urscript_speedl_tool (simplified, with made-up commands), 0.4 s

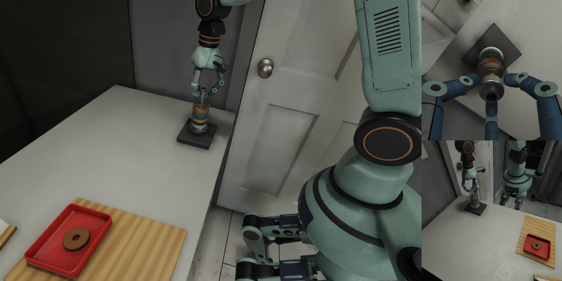R 17 337 680, -1 100 0, -100 -1 -2, 39, tips 0 -27 147, 24 14 147, -23 13 147. Base. Camera 521, 8 62 78, 99 -13 0

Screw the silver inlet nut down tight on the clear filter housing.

speedl(in_tool([-0.001, 0.001, 0.000, 0.00, 0.00, -1.96]), a=5)
rq_move(186)
set_thumb([0.000, 0.000, 0.000])
set_index([0.000, 0.000, 0.000])
set_middle([0.000, 0.000, 0.000])
set_base([0.000, 0.000, 0.000])
